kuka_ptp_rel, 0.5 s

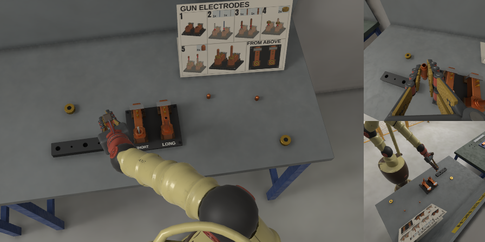R joints -24 -19 55 102 -107 18 -57, 611 171 217, 77 2 -64, 2 -100 0, 15. Torso joints 274. Camera 38 174 1428, 35 -17 -92, -44 -90 0

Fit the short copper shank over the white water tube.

PTP_REL {A1 9.70, A2 -12.23, A3 9.97, A4 0.87, A5 -10.09, A6 -6.30, A7 3.66}
GRIP(7.7)
